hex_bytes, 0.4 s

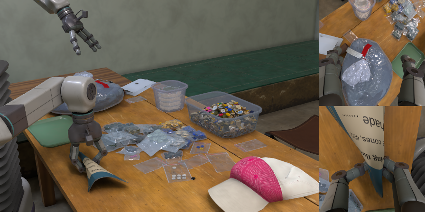R -228 578 1079, 0 100 0, -93 0 -38, 0, tips 0 -10 139, 12 7 142, -12 6 142. L -298 350 1633, 49 84 -26, -32 -10 -94, 126, tips 0 76 145, 12 -74 147, -12 -74 147. Camera 590, -1 34 94, 100 4 0

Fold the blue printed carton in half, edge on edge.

7FD7F77EB8008007FFFFF8008187F58007DB8028007CF7F97FF7FF7FF800800800000800800800800800800800800800
